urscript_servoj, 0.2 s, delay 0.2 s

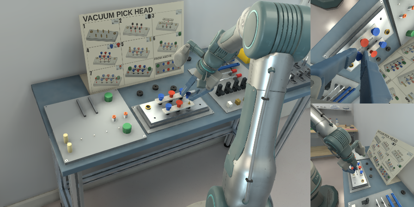R joints 32 19 113 27 41 9, 506 -207 83, 29 17 -94, 82 47 34, 15. Torso joints 104. Camera -151 403 824, 60 -44 -67, -51 -86 11
servoj([0.5539, 0.3262, 1.9802, 0.4722, 0.7215, 0.1566])
rq_move(212)
set_torso([0.104])

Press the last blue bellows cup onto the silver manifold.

servoj([0.5706, 0.3461, 1.9932, 0.4785, 0.6794, 0.1707])
rq_move(219)
